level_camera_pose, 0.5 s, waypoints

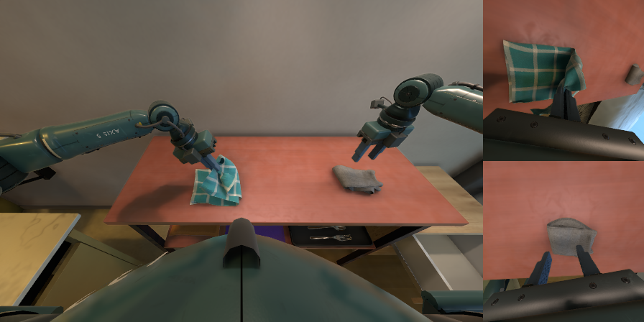R 391 364 359, 1 100 1, 99 -1 17, 48. L -84 387 332, 47 88 -1, 88 -47 -2, 2. Base. Head 0 47. Camera 1267, 0 73 68, 100 0 0
R598591340501600501599499517048 L479597333547588499588453498002 B500500500 E500500

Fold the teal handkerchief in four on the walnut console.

L463613333557582499582443498006
